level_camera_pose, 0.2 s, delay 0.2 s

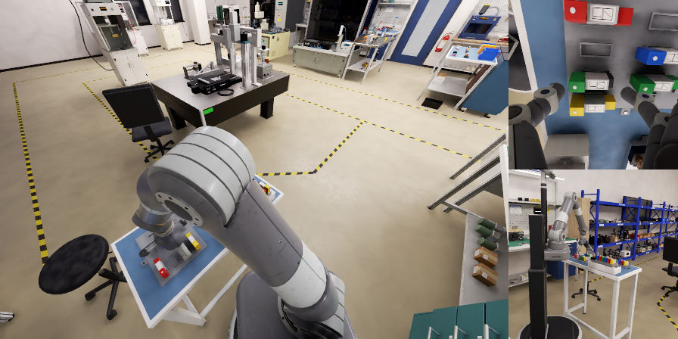R -311 730 266, -4 100 4, -73 -6 68, 82, tips 0 -53 176, 30 123 158, 0 51 178, -30 125 157. Base. Camera 809, 0 72 70, 100 0 0
R422683317496600504427494568082t500500500i500500500m500500500r500500500 B500500500

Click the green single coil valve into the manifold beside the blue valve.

R422691317496600504427494568082i500502499
